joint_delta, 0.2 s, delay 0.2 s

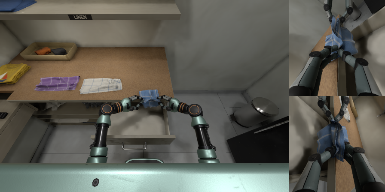R joints -6 6 103 65 -59 -39, 512 -93 820, 55 75 -38, 57 0 82, 0, tips 0 -5 146, 12 4 147, -12 4 147. L joints -5 -6 100 58 -63 -44, 511 21 818, 51 -79 -35, -58 0 -82, 0, tips 0 11 146, 12 -4 147, -12 -5 147. Torso joints 674. Base. Head 0 55. Camera 124 0 1425, 57 0 -82, 0 -100 0

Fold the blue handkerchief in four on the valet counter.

R496502497506503492541t500473500i500526499m500523499 L496500499502502495543t500523499i500476499m500476499 B500500500 E500499
